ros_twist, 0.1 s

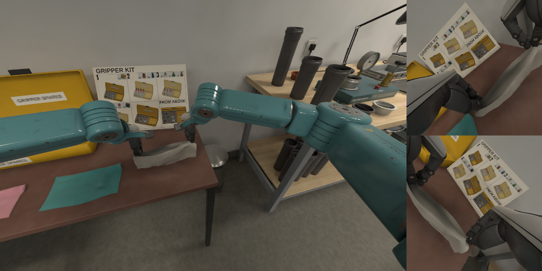R 593 -81 112, -2 0 -100, 98 21 -2, 0, tips 14 42 124, 22 50 125, 5 51 125. L 572 102 111, -2 0 -100, -100 0 2, 0, tips 15 -40 125, 21 -50 126, 5 -48 124. Base. Head -14 41. Camera 171 -21 498, 73 -19 -66, -25 -97 0

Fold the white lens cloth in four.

right_twist: {linear: {x: -0.084, y: 0.002, z: 0.068}, angular: {x: 0.00, y: 0.06, z: -0.10}}
right_gripper: {position: 0.000}
right_thumb: {thumb_x: 0.000, thumb_y: 0.000, thumb_z: 0.000}
right_index: {index_x: 0.000, index_y: 0.000, index_z: 0.000}
right_middle: {middle_x: 0.000, middle_y: 0.000, middle_z: 0.000}
left_twist: {linear: {x: -0.067, y: 0.001, z: 0.074}, angular: {x: -0.01, y: 0.12, z: -0.06}}
left_gripper: {position: 0.000}
left_thumb: {thumb_x: 0.000, thumb_y: 0.000, thumb_z: 0.000}
left_index: {index_x: 0.000, index_y: 0.000, index_z: 0.000}
left_middle: {middle_x: 0.000, middle_y: 0.000, middle_z: 0.000}
cmd_vel: {linear: {x: 0.000, y: 0.000}, angular: {z: 0.00}}
head: {pan: 0.00, tilt: 0.00}
